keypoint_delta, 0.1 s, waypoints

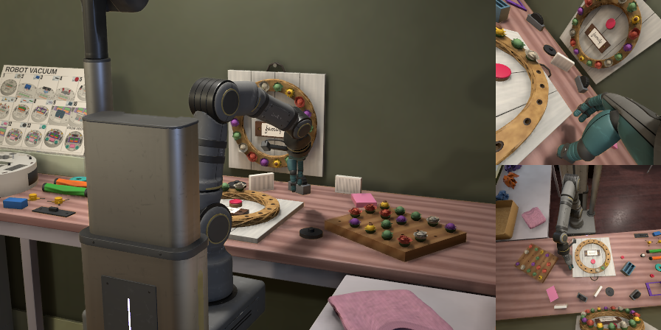R 125 511 1775, -1 100 0, 21 0 98, 49, tips 13 8 105, 20 70 105, 5 70 105. Base. Camera 1381, 0 25 97, 100 0 0

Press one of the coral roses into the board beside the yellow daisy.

R585500457499500496501500505t500500500i500500500m500500500 B500500500
